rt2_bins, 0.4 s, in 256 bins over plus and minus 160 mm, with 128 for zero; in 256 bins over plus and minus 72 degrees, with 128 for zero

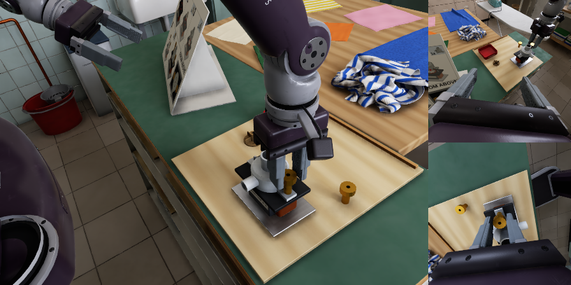R 445 -272 1005, -1 1 -100, -95 31 1, 32. L 389 102 1147, 54 -63 -56, -80 -60 -8, 94. Base. Camera 166 -499 1393, 42 64 -65, 76 -63 -14

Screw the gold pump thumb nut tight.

0 128 128 128 128 127 213 168 128 128 128 128 128 128 0 128 128 128
